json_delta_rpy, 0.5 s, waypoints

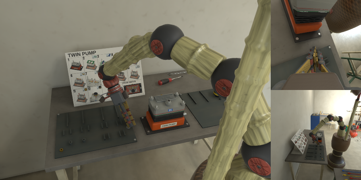R 474 323 832, -44 -34 -83, -90 20 39, 0. Base. Camera -275 417 1582, 80 -12 -59, -15 -99 0

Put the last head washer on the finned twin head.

{"arm": {"position": {"x": 93.6, "y": 8.9, "z": -3.0}, "rotation": {"roll": -0.1, "pitch": -0.1, "yaw": -1.7}}, "base": {"forward": 0.1, "left": 0.0, "turn_left": 0.0}}
